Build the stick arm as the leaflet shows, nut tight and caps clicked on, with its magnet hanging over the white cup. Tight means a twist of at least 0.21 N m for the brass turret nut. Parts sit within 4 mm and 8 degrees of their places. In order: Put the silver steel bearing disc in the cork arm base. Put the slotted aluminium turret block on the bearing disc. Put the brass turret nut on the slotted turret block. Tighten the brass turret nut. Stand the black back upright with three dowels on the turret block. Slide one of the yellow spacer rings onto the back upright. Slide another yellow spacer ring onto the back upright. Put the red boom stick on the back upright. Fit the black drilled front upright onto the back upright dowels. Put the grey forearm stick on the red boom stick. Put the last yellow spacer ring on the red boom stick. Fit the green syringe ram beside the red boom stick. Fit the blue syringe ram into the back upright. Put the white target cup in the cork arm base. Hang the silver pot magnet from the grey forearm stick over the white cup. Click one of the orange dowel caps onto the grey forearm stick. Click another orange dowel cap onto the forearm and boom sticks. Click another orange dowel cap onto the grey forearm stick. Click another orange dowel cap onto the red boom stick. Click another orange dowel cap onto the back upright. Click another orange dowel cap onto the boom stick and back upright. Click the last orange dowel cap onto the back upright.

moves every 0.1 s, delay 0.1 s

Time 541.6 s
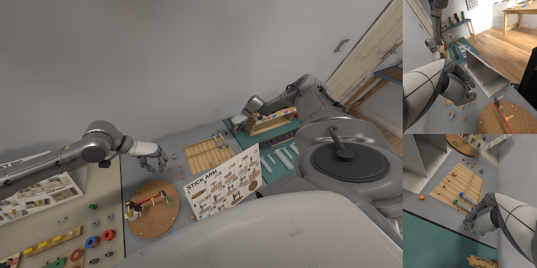C552 R557687400512599503404513474000t518546634i525555636m506553634r489547560e586572347 L450633307509596475406500466011t516463634i525436636m507436635r489435631e354581254 E476552

Rt501509497 B478510537
Rt501509497 B487506520
Rt501509497
R503506506499500500500t501509497
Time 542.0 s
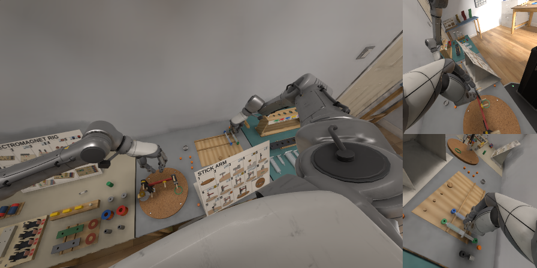C551 R559684403513599504404514474000t518546634i525555636m506553634r489547560e588573353 L451633310510597476406501466011t516463634i525436636m507436635r489435631e357582260 E476552

Rt501509497
Rt501509497
R499494494t501509497
Rt501509497 L498498493
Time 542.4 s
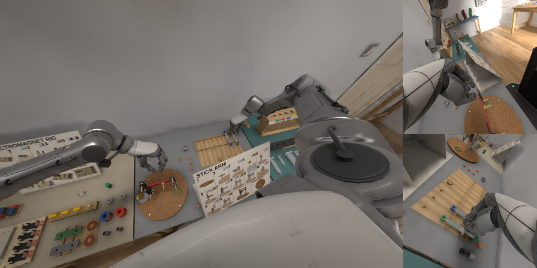C552 R557687401513599503404513474000t518546634i525555636m506553634r489547560e585573348 L450633308509596475406500466011t516463634i525436636m507436635r489435631e355581255 E476552

Rt501509497
Rt501509497
Rt501509497
Rt501509497
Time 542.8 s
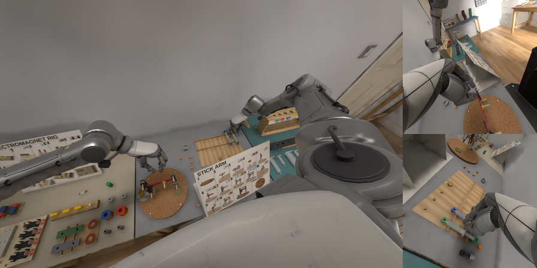C552 R558686402513599503404514474000t518546634i525555636m506553634r489547560e586573350 L451633309509597476406500466011t516463634i525436636m507436635r489435631e355581257 E476552

Rt501509497
Rt501509497
Rt501509497m500497499
Rt501508497i499494498
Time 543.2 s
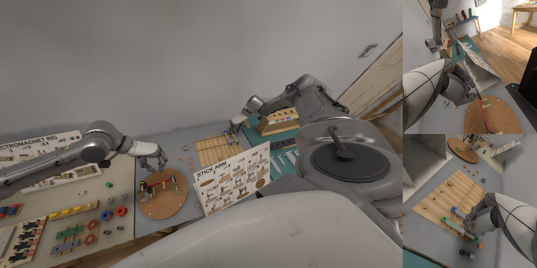C552 R558686401513599503404514474000t518546634i525555636m506553634r489547560e586573349 L451633308509597476406500466011t516463634i525436636m507436635r489435631e355581257 E476552

Rt501508497r500500501
Rt500507497m500498499
Rt500507497i498495498
Rt501508497i498494498m500497499
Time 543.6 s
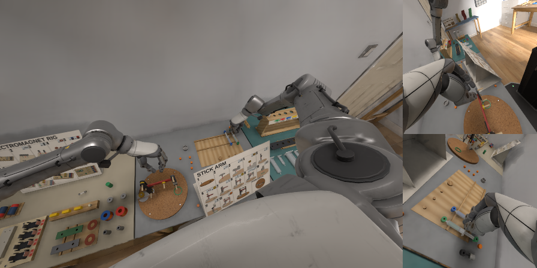C552 R558686401513599503404514474000t518546634i526555636m507553634r489547561e586573349 L451633308509597476406500466011t516463634i525436636m507436635r489435631e355581257 E476552

Rt501510496m499497498
R500505499t500507497i499496498m500499498r500499501
R500515499t499498499i500504499m500507500r500498505
R500521499t498488501i501511501m500513501r500499507
R500521499t498486501i500514500m500514501r500497508
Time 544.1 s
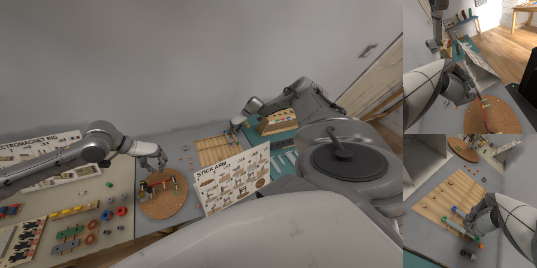C552 R558689402513599503404514474000t518546633i526556635m507554634r489546562e585576349 L451633308509597476406500466011t516463634i525436636m507436635r489435631e355581257 E476552

R499514499t498488501m500511501r500499506
R499505498
hold
hold
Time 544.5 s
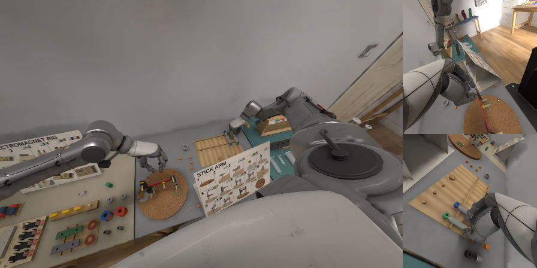C552 R558696402513599503404513474021t516532634i526569635m507569635r489544571e581584348 L451633308509597476406500466011t516463634i525436636m507436635r489435631e355581256 E476552

hold
hold
R500505498
R500511498
